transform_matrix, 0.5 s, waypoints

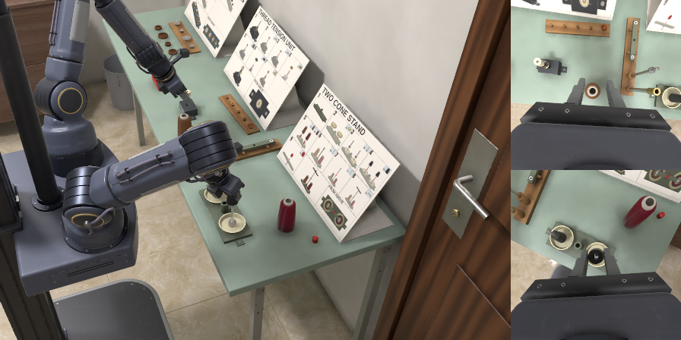R 445 -93 149, 41 23 -88, 50 -87 0, 29. L 454 339 184, 50 2 -87, 4 -100 0, 40. Base. Camera 15 -1174 1302, 31 67 -67, 92 -39 4
right matrix: 0.764 0.498 0.411 0.445 0.440 -0.867 0.234 -0.093 0.473 0.002 -0.881 0.149; gripper: 0.029
left matrix: 0.865 0.041 0.501 0.454 0.034 -0.999 0.022 0.339 0.501 -0.002 -0.865 0.184; gripper: 0.040
base: 0.000 0.000 0.000

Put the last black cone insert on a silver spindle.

right matrix: 0.767 0.499 0.403 0.446 0.454 -0.866 0.208 -0.093 0.453 0.024 -0.891 0.117; gripper: 0.020
left matrix: 0.865 0.041 0.500 0.454 0.034 -0.999 0.022 0.339 0.501 -0.002 -0.865 0.184
